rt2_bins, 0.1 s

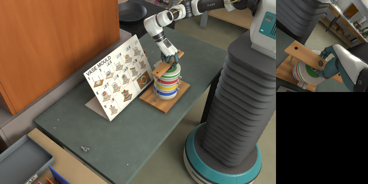R 345 -339 239, 0 -1 -100, -15 99 0, 43, tips 14 15 124, 24 73 125, 6 73 125, -10 43 56, -22 41 51. Base. Camera 1218 333 1148, -48 -50 -72, -72 69 0

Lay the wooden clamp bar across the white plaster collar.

0 128 128 126 128 128 128 181 128 128 128 128 128 128 128 128 128 128 128 128 128 128 128 128 128 128
